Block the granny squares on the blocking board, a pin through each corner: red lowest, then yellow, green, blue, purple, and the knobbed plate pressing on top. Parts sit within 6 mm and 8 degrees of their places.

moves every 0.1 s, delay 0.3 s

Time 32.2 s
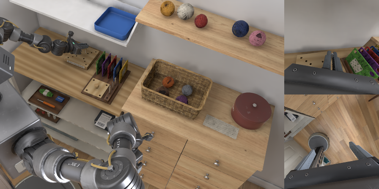C553 R513774368500600500568500427110e505678312 L446824586566544561568499427007e344760537

L511509520
L506512510
L502513503
L499516500
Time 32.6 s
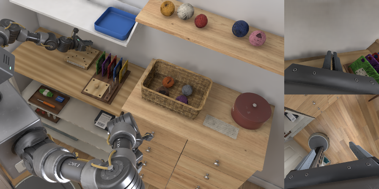C553 R513774368500600500568500427110e505678312 L451826595566544561568500427007e352762537

L499517500
L499519500
L500521500
L500519500
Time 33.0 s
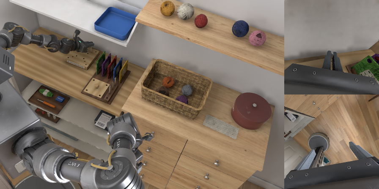C553 R513774368500600501568500427110e505678312 L452831597566544562568500427007e356765535

L500514501
hold
hold
hold
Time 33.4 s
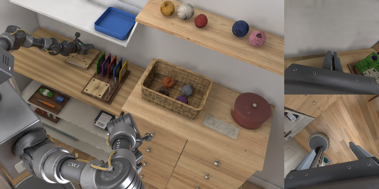C553 R513774368500600501568501427110e505678312 L453835597566543562569500427007e359769534

hold
hold
L499508500
L499504500
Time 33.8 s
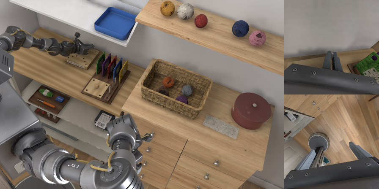C553 R512774368500600501568501427110e505678312 L453835597566542562569500427007e359769533

L499502500
L499501500499500501510
L499500500499500501508
hold
L500499500500500500500
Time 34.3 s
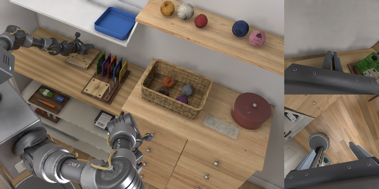C553 R513774368500600500568500427110e505678312 L453835597566543562568500427007e358769534

L499500499
L496498496
L491493492500500500509e488491504
L485489483500501500500e477486506
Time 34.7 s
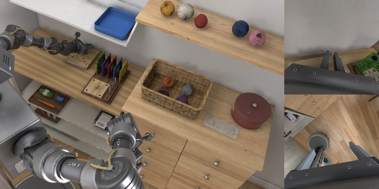C553 R513774368500600500568500427110e505678312 L452835597565544562568500427015e358768534

L482485474500503500500
L486485464500510500500
L495486456500517500500
L503489448500523500500
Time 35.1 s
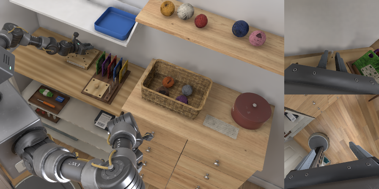C553 R513774368500600500568500427110e505678312 L449833594566544561568500427024e353765535

L509490442500527500500
L514492439500529500500
L518493438500530500500
L523497440500530500500e511493503
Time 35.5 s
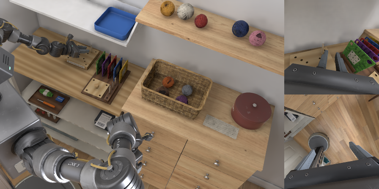C553 R512774368500600500568500427110e505678312 L446828578576544548553501415024e342760537

L527500442499529500500
L532503446499527500500
L534505449500525500500
L534507450500521500500
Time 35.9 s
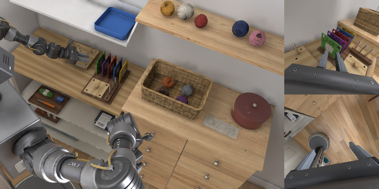C553 R513774368500600500568500427110e505678312 L452825554588544516518501402024e340757537

L533507451500516500500
L531506452500511500500
L529505455500508500500e533506495
L524504463500505500500
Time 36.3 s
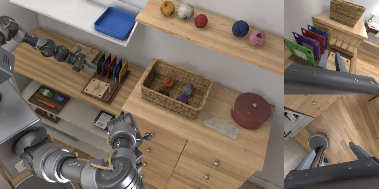C553 R513774368500600500568500427110e505678312 L465827534589544486484500401024e352758538

L519503472
L512502483
L506501491
L501500496
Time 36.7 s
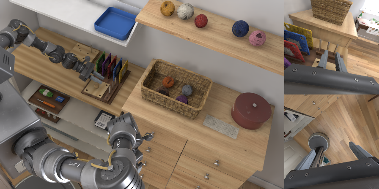C553 R513774368500600500568500427110e505678312 L476829516586544475472500404024e364761536

hold
hold
hold
hold
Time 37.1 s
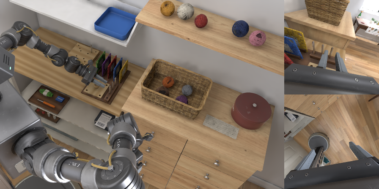C553 R513774368500600500568500427110e505678312 L479829511586544475472500404024e368762535

L504502499500501500494
L509505498
L515508496
L518510495499500500500
L518509494
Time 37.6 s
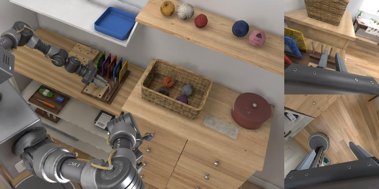C553 R513774368500600500568500427110e505678312 L480830511586544474471500404024e368763535

L515508496
L510505497
L505503498500500500482
hold
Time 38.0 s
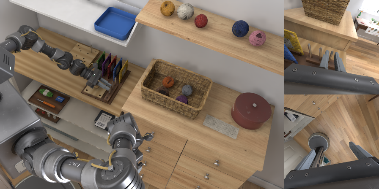C553 R513774368500600500568500427110e505678312 L487833509586544474471500404018e374766532

hold
hold
L500498500
L500492500
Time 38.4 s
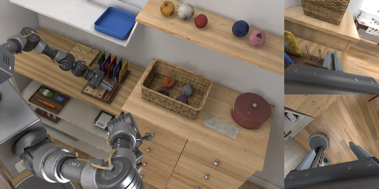C553 R513774368500600500568500427110e505678312 L489835509586544474471500404007e377767530

L500484500
L498474502
L495468506500499500500
L486472517500497500500
L476480528500494500500e472482512
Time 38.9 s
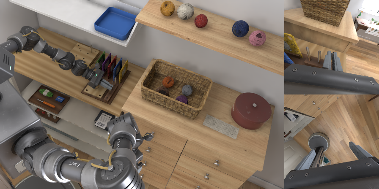C553 R513774368500600500568500427110e505678312 L489832508586544474471500404007e377766531

L468487539500491500500
L464489547500488500500
L463493553500484500500
L463496554500481500500
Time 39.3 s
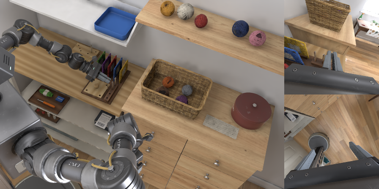C553 R513774368500600501568501427110e505678312 L484822514587544477475500403007e369758536

L464500555500477500500e464499501
L465502557500475500500e470499500
L467504558500473499500e477501499
L467506559500472500500e481504498
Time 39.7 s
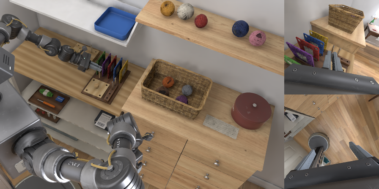C553 R513774368500600500568500427110e505678312 L470818534590544495495500400007e353755538

L466507559500472500500e484506497
L466507558500474500500e489504498
L467506557501477500500
L467506557501480500500
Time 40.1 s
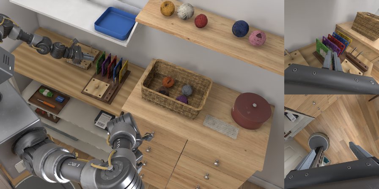C553 R513774368500600501568500427110e505678312 L457820556586544526530499404007e343755538

L468504557500484500500
L469503554500488500500
L474502546500492500500
L480502536
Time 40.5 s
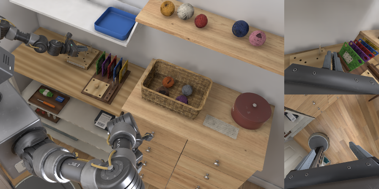C553 R513774368500600501568500427110e505678312 L444822579573544552558500419007e339757537

L488500523500498500500
L493500512
L497500505
hold
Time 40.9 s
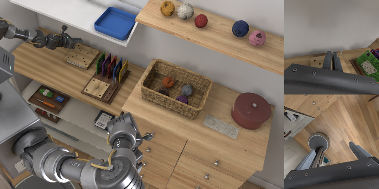C553 R513774368500600500568500427110e505678312 L434824598567544560567499426007e338757537

hold
hold
hold
L500501504
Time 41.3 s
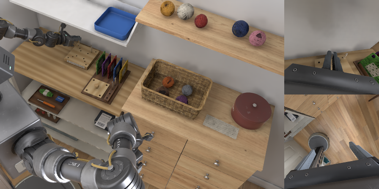C553 R513774368500600500568500427110e505678312 L432824601566544561568499427007e338757537

L499503509500499501500
L498508511
L499512509
L499514505
L499514502
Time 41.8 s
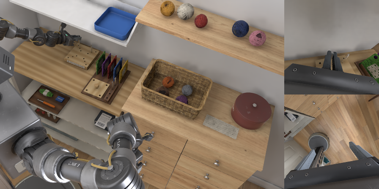C553 R513774368500600500568500427110e505678312 L432824603565544561568500427007e339758537

L500515500
L500517500
L500518499
L500520499
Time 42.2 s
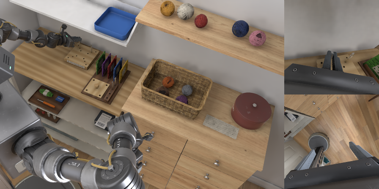C553 R513774368500600500568500427110e505678312 L431830605565544561569500427007e341761536

L500519500500500501500
L500514500
L500509500
hold
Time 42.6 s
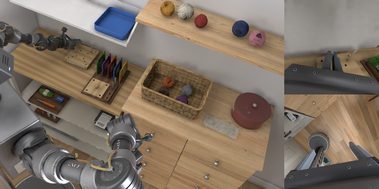C553 R513774368500600501568501427110e505678312 L431835605565543562569500427007e344765535

hold
hold
L500506500
L499503500
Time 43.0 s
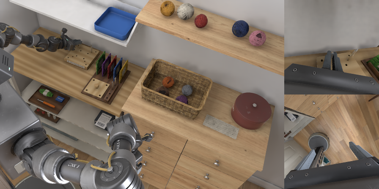C553 R512774368500600501568501427110e505678312 L431835605565543563569501428007e345767535

L500501500
L500500500499500501510
L500500499499500501508
Le501496501
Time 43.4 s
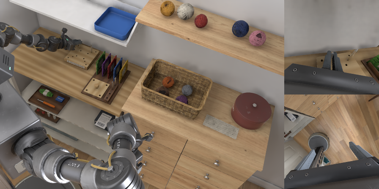C553 R513774368500600501568500427110e505678312 L431835605565543562569500427007e344766535

L500499500500500500500
L499499500
L495497496
L490493491500500500509
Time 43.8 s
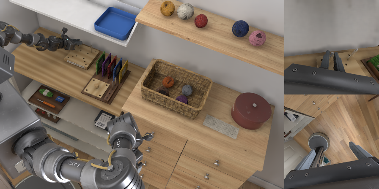C553 R513774368500600500568500427110e505678312 L431835605565544562569500427015e344765535

L485488483500501500500
L485486476500502500500
L494485468500506500500
L508486461500511500500
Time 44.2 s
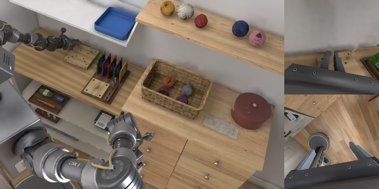C553 R513774368500600500568500427110e505678312 L429834603565544562569501427015e342764536

L521487455500516500500
L527489450500518500500e497491502
L531491447500520500500e503492503
L531492447500521500500e507494503
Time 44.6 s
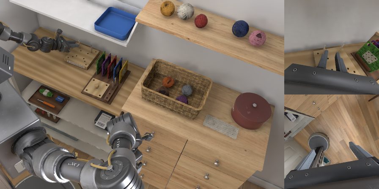C553 R512774368500600500568500427110e505678312 L428828590571544555561501421024e332759536

L534494446499524499500
L535496447499525500500
L535499449500525500500
L537500449500526500500
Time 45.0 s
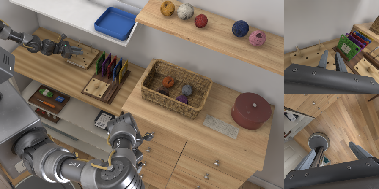C553 R513774368500600500568500427110e505678312 L440824569583544535538501408024e332756537

L538503450500525500500
L538504452500523500500e537503502
L539506453500520500500e543502501
L540506457500517500500e543505498
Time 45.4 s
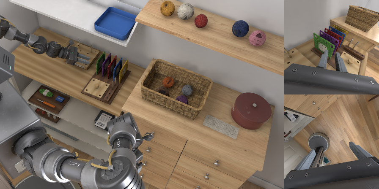C553 R513774368500600500568500427110e505678312 L454824549590544505505501400024e339756538

L541507459500513500500e543508495
L539508463500510500500
L534508470500506500500
L526506478
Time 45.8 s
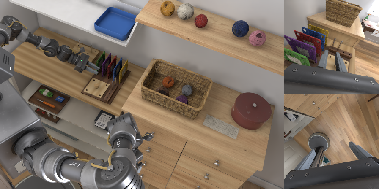C553 R513774368500600500568500427110e505678312 L469826532588544481479501402024e355757538

L516504487
L509502493500500500500
hold
hold
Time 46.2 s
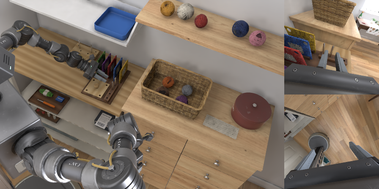C553 R513774368500600500568500427110e506678312 L482829520586544475472501404024e368761535

hold
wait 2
L504502499500500500494
L509504498
L515508495499501500500
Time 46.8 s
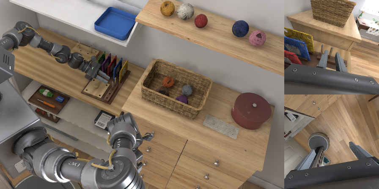C553 R513774368500600500568500427110e506678312 L483829519586544475472501404024e371762534

L517510495
L518510494
L515508496
L510505498
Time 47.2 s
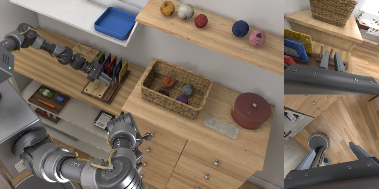C553 R513774368500600500568500427110e506678312 L487831518586544474471500404018e374763533

L505503499500500500482
hold
hold
L500500499
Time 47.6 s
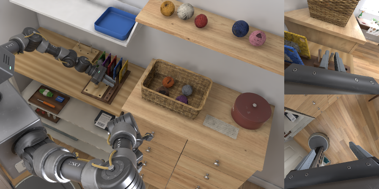C553 R513774368500600500568500427110e506678312 L492834517586544474471500404018e380767530

hold
hold
L500499500
L500493500
